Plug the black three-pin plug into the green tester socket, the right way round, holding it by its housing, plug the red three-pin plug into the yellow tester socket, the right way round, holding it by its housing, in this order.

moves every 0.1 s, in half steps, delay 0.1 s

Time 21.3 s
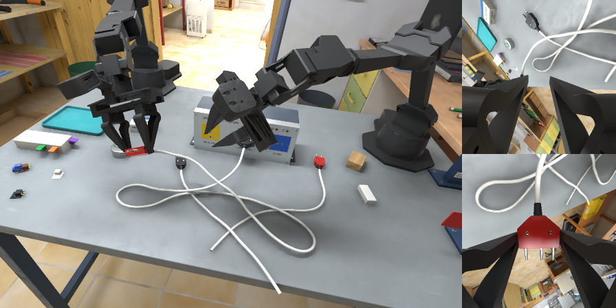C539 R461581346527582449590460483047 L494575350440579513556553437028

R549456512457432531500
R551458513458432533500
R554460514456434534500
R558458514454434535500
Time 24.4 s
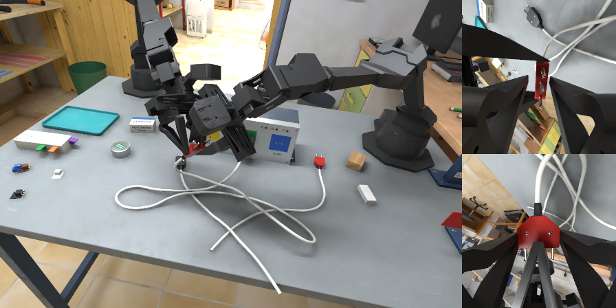C539 R487582352541569440554535577047 L485582352440579516555554437028

L500444496
L501442497
L499434498494500511500
L499434498
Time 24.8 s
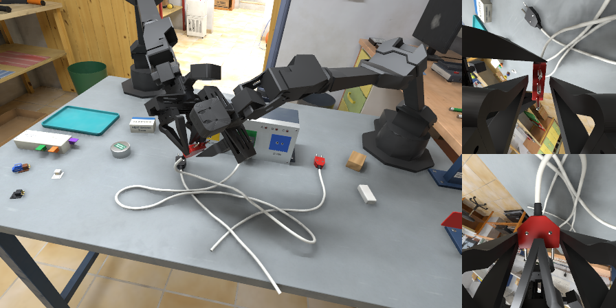C539 R487582352541569440554535577047 L486583351441579515556554437028

hold
L499438498494500511472
hold
L499438498
hold
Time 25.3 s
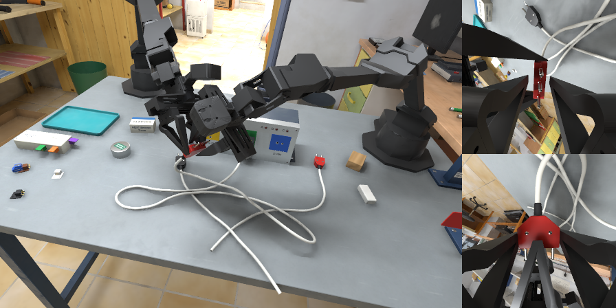C539 R487582352541569440554535577047 L486583351440579515556554437028

hold
hold
hold
hold
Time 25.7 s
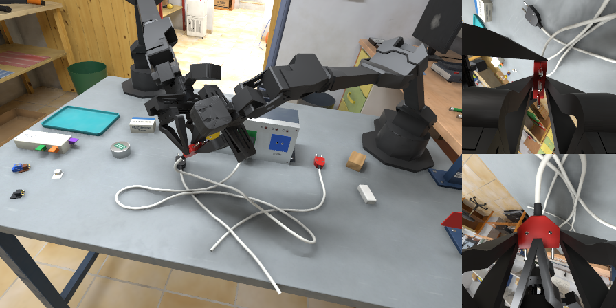C539 R487582352541569440554535577047 L486583351440579514556554437014

hold
hold
R504450500490500496515
hold
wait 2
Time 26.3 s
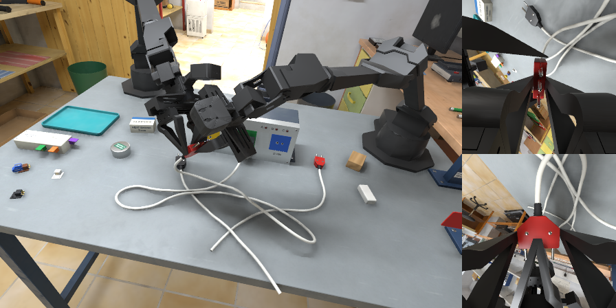C539 R487582352541569440554535577059 L486583351440579514556554437013

R503448501492500497500
R498444505
R490438513494500496500
R483428522494498496500 L501442497493502509500
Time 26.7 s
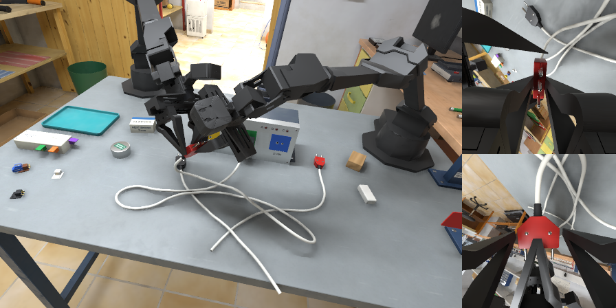C539 R487582352540569440554535577062 L486583351440579514556554437013

R477434523500494496500 L507444495485508511500
R475448517509486496500 L516450491473518509500
R475464507517474493466 L527460491459530511500
R480466493522458484500 L537472495446540510500
